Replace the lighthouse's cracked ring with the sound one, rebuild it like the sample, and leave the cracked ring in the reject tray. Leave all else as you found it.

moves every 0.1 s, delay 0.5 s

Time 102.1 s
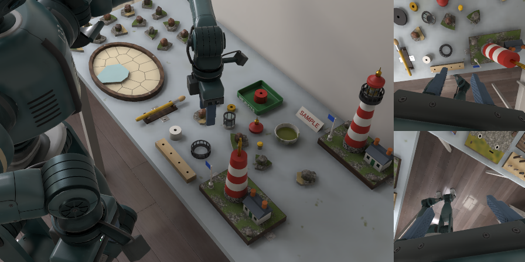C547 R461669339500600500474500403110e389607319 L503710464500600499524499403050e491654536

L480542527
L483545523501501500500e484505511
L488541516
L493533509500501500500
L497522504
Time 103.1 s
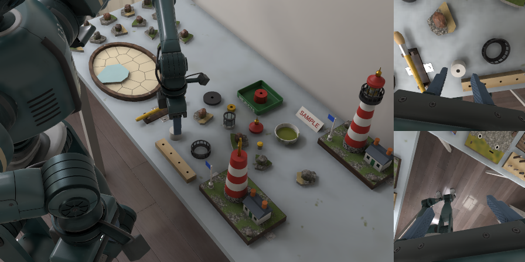C547 R461669339500600500474500403110e389607319 L483748491500600500520500402050e468663558

L500518500
L499521500500500500481
L499512500
L500503500
hold
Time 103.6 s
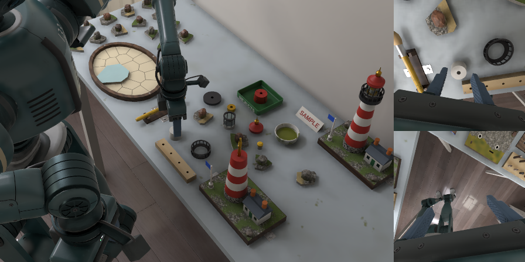C547 R461669339500600500474500403110e389607319 L483750492500600500519500402050e468664558

hold
L500500500500500500495
hold
hold
hold
hold
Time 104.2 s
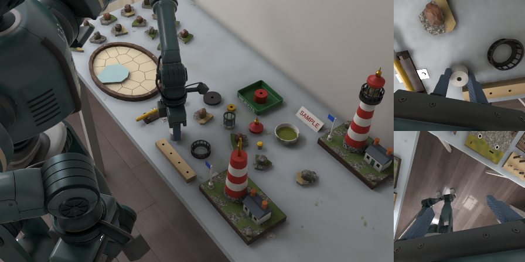C547 R461669339500600500474500403110e389607319 L483756492500600500519500402035e470666556

L500499500
L500497500
L501489499
L503476497
L506464492
L511457486
L516455479e516488491
L519457475
L521460473
L522462471
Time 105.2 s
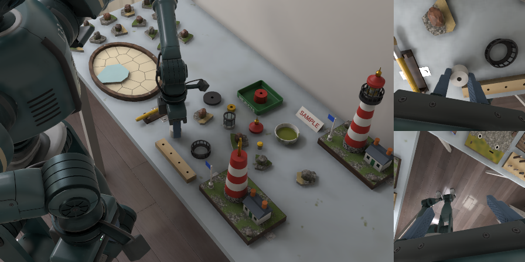C547 R461669339500600500474500403110e389607319 L483751491500600500519500402035e469665557

L523463469
L524465468
L525466467
L525467466
L525468466
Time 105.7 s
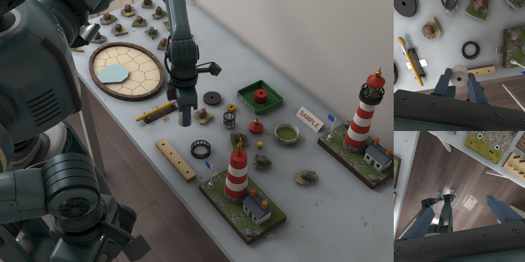C547 R461669339500600500474500403110e389607319 L491729480500600500519500402035e477659552

L525468466
L525469466
Re500500500 L526470465500500499500e517483462
L526476464
L525484465
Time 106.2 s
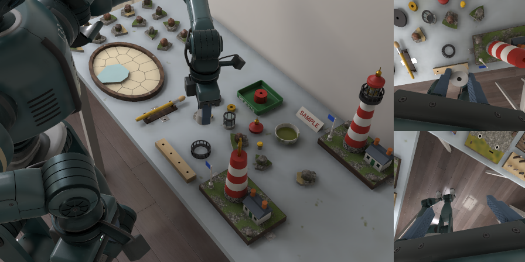C547 R461669339500600500474500403110e389607319 L504711464499600500519500402035e491655537

L520497473
L513508484
L506513493
L502508498
hold
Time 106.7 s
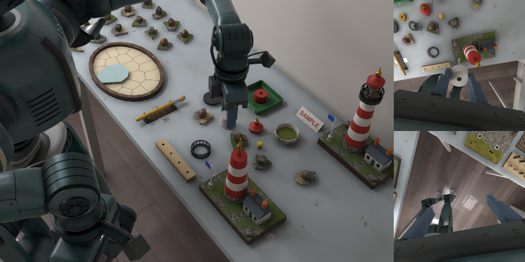C547 R461669339500600500474500403110e389607319 L518695445500600500520500402035e500648517

hold
hold
hold
L499502501
L499504502
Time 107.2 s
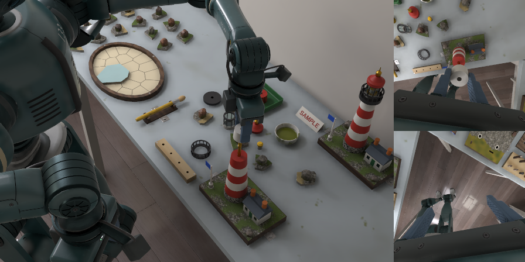C547 R461669339500600500474500403110e389607319 L524697437500600500520500402035e502649508

L499511502
L500519501
L500526500
L500528500
L500526500
L500520500
L500513501
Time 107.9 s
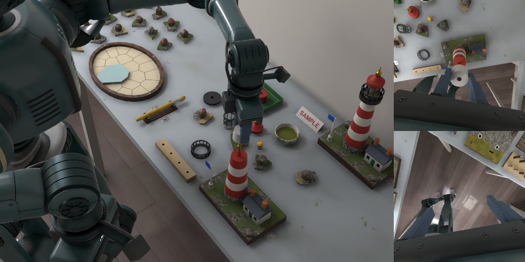C547 R461669339500600500474500403110e389607319 L523699438500600500519500402035e502650509

L500508501
hold
hold
L500500500
hold
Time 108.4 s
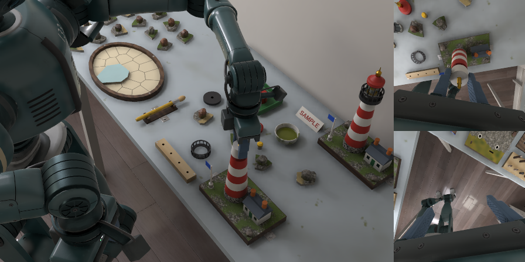C547 R461669339500600500474500403110e389607319 L523712438500600500520500402035e502656509

hold
hold
L500500500500500500515
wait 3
L500496500
L500487500
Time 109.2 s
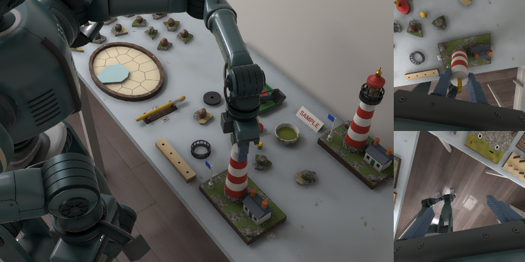C547 R461669339500600500474500403110e389607319 L523713438500600500520500402035e502656509

L501475501
L500464501
L500460504500500500519
L498465512
L497480524
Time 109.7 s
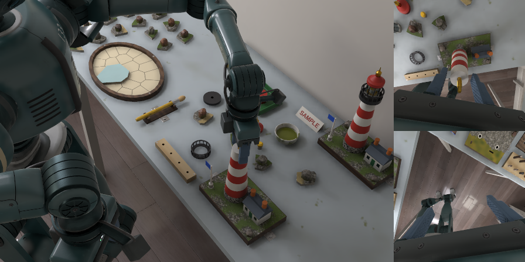C547 R461669339500600500474500403110e389607319 L523713438500600500520500402050e502656509

L495499537500499501500
L494515546500498501500
L493524548
L493527546500499500500
L493529545500498500500
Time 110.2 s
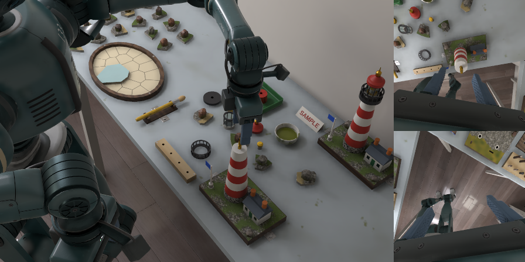C547 R461669339500600500474500403110e389607319 L523696440500600500520499402060e502649511

L493530546
L494530546501499500500
L494530545501498500500
L494530545
L493530546500498500500
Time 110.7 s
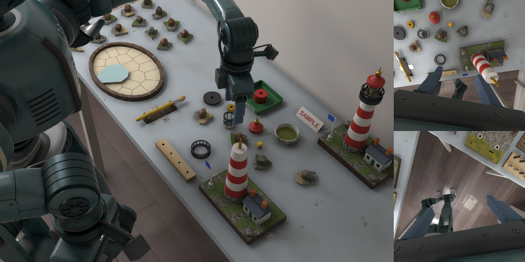C547 R461669339500600500474500403110e389607319 L520703462500600499522499402069e494652532

L493529545
L493529545500499500500
L494530546500499500500
L494530546500498500500
L494530545
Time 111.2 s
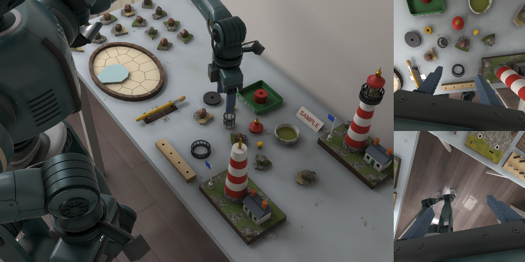C547 R461669339500600500474500403110e389607319 L516719486500600500525500403069e479657550

L494532544500498500500
L494534540
L494534532
L497529520
L499521509
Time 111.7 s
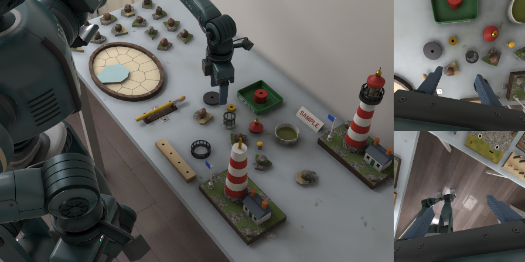C547 R461669339500600500474500403110e389607319 L513733508500600500527500404069e464657562

L500510502
L500503500
hold
hold
L499508500
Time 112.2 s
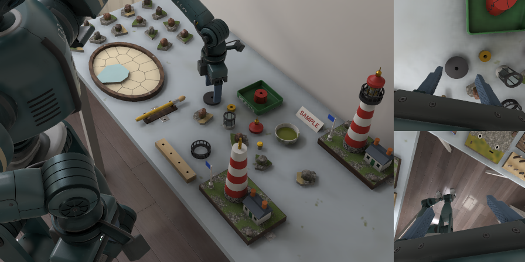C547 R461669339500600500474500403110e389607319 L510751529500600500529500404069e458657565

L499515501500499500482
L499513501
L500505500500500500500e505498498
Le503497499
hold
hold
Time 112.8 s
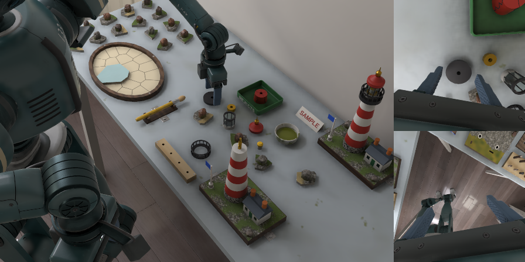C547 R461669339500600500474500403110e389607319 L510755529500600500529500404069e458658564

hold
hold
hold
L500499501
L500494500
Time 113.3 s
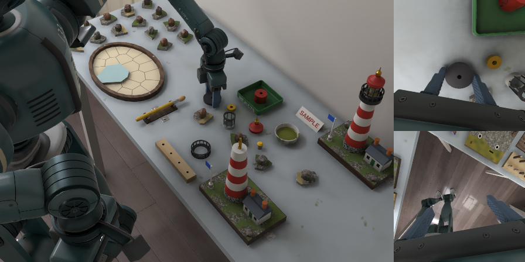C547 R461669339500600500474500403110e389607319 L509758529500600500529500404054e460658563

L501481496
L502467491
L503458482
L504456472
L505457464
L506460459
L507464455
L507467454
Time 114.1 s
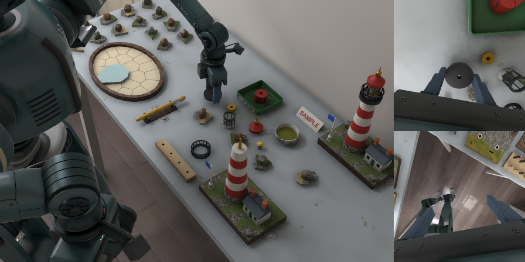C547 R461669339500600500474500403110e389607319 L510751528500600500529500404054e458656565

L507469454
L508470452
L507472452e535497472
L508472450e536494468
L508472450
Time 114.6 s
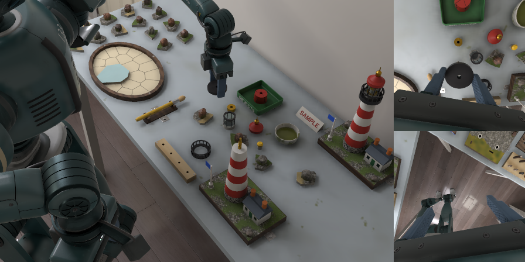C547 R461669339500600500474500403110e389607319 L512729509500600500529500404054e463655562

L507473451500500500500
L507473451
L507472451
L507473450
L508476450
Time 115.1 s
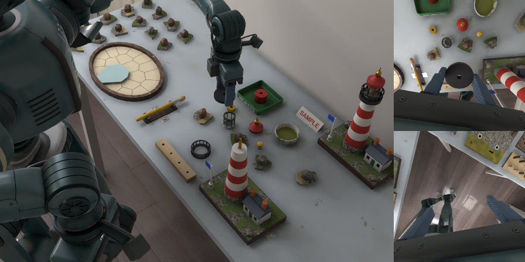C547 R461669339500600500474500403110e389607319 L516713484500600500529500404054e481655549

L508483450
L507492452
L505505466
L503515482
L501513494
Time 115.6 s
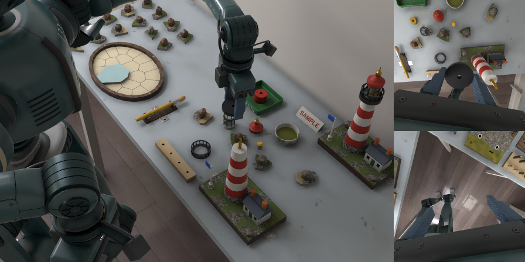C547 R461669339500600500474500403110e389607319 L520699458500600500529500404054e496651528

L500505499
hold
hold
L499502501
L498504501
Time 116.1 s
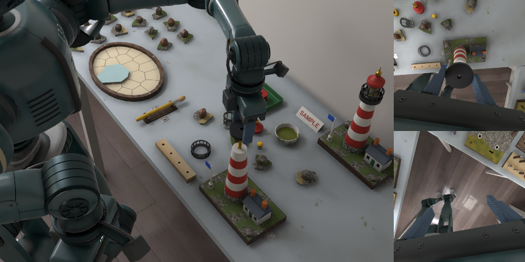C547 R461669339500600500474500403110e389607319 L524697438500600500529500404054e502650509

L498511501
L499517500
L500520500
L500518500
L500513500
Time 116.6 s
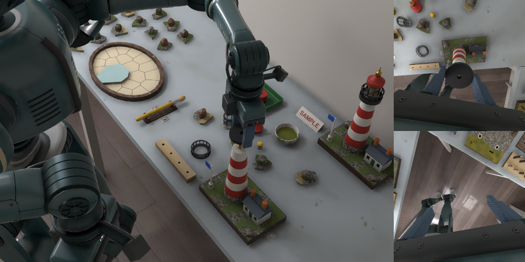C547 R461669339500600500474500403110e389607319 L523699438500600499529500404054e502651509

L500508500
hold
hold
L500501500501500500514
hold
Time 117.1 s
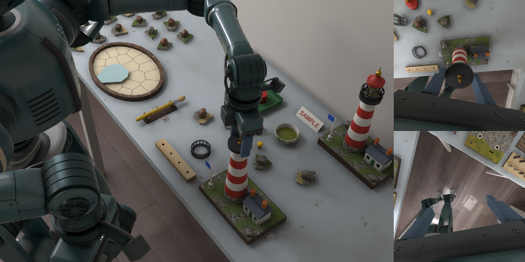C547 R461669339500600500474500403110e389607319 L523707438500600500529500404054e502655509

L500500500500500500500
hold
L500499500
L500493500
L500485500
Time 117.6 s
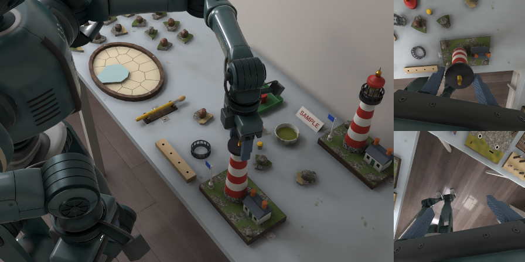C547 R461669339500600500474500403110e389607319 L523709438500600500529500404065e502656509

L500476500e501486499
L500471502e501482501
L501472511500497500500
L501478522500493500468
L501493537500488500500
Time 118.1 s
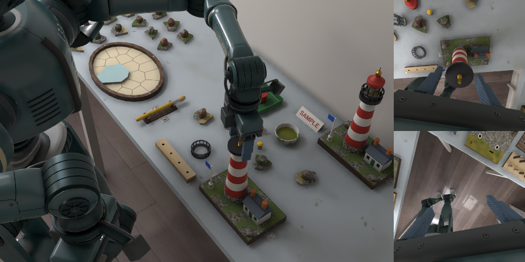C547 R461669339500600500474500403110e389607319 L523707438500600500529500404068e502655509

L501510547500485500500
L501522551500484500500
L501527550500484500500
L500529550501484501500
L501529549501485501500
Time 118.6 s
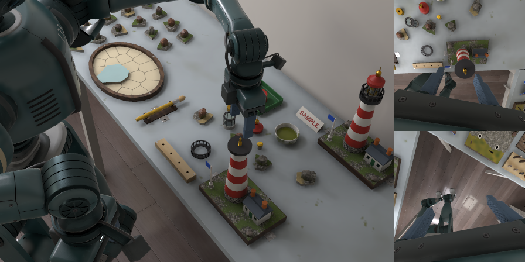C547 R461669339500600500474500403110e389607319 L523695444500600500536500407058e501648513

L501530549500485500500
L501530549500484500500
L500530548500485500500
L501531547500485500500
L501533546500485500500
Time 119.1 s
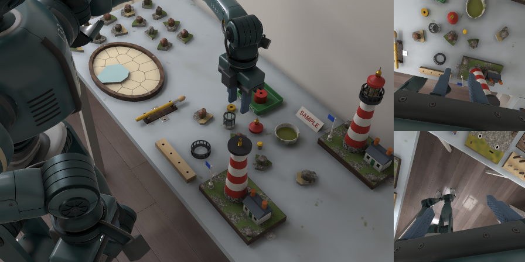C547 R461669339500600500474500403110e389607319 L523707470500600500561500421036e492653535

L501535545500486500500
L501537542501487500500
L501540540501487500500
L500544534500489500500e492505505
L500544527500492500500e497506501
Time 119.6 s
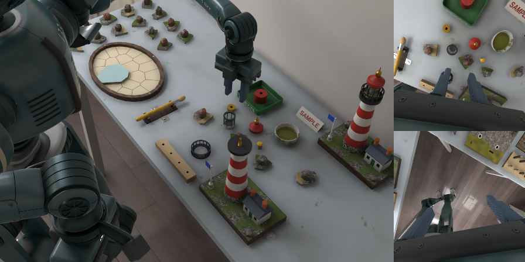C547 R461669339500600500474500403110e389607319 L524723496500600499580500441036e478657551

L500538517500495500500e501507498
L500528508500497499500
L500515502
hold
hold
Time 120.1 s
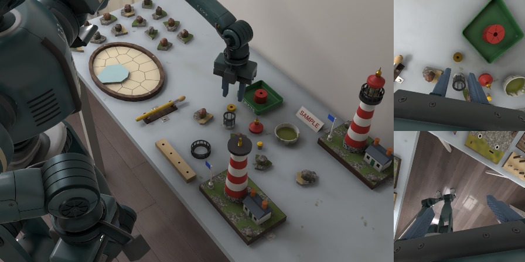C547 R461669339500600500474500403110e389607319 L524744516500600500591500460036e470660558

L500500500
L500501500
L500508500
L499514500
L499511500
hold
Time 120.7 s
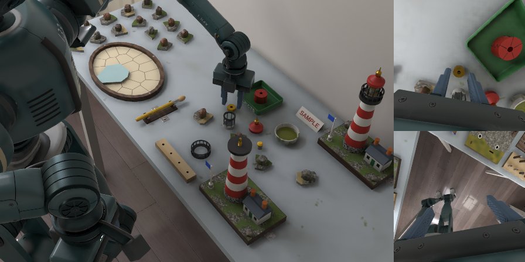C547 R461669339500600500474500403110e389607319 L524754519500600500593500463036e470663557

hold
L500500500500500500479
hold
L500501500
hold
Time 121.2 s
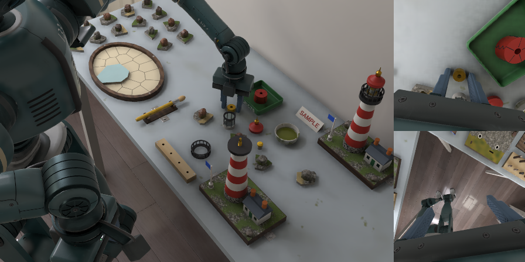C547 R461669339500600500474500403110e389607319 L524758519500600500593500463036e471664556

hold
hold
hold
hold
hold
hold
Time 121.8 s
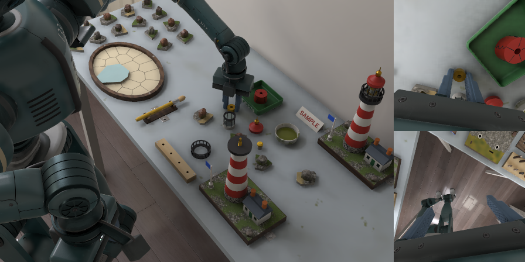C547 R461669339500600500474500403110e389607319 L524758519500600500593500463025e471664556

hold
L500499500
L500495499
L500481495
L500467489500499500500
L501458478500498500500
L501456468500497501500
L500459460500497501500
L500462457500497500500
L500464455500497500500
L500465454500497500500e524495479
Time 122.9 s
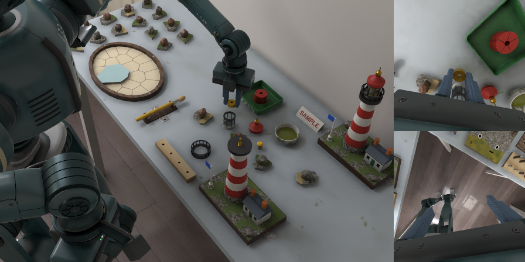C547 R461669339500600500474500403110e389607319 L523748516500600500593500464025e470662557

L499466453500497500500e525492477
L499466453500496500500
L499467454500496500500
L500467453500497500500
L500466452500497500500
